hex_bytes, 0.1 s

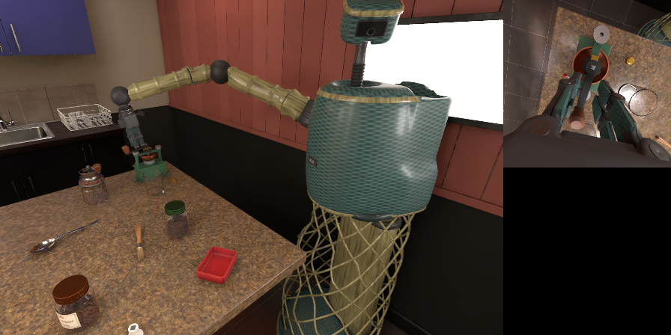R -565 437 1261, 11 99 10, 66 0 -75, 32. Base. Camera 637, 0 41 91, 100 0 0

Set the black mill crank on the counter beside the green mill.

8047F9835800800800BDF800800800
